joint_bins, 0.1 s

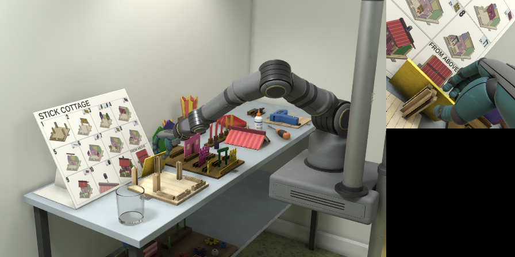R joints -69 55 -54 102 -16 -3 69, 587 180 66, 30 -3 -95, 95 -10 30, 24, tips 13 21 104, 18 57 105, 3 58 105. Torso joints 516. Base. Camera -380 1413 653, 53 -79 -30, -83 -56 0

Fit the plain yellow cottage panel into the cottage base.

128 128 128 128 128 128 128 75 128 128 128 128 128 128 128 128 128 128 128 128 128
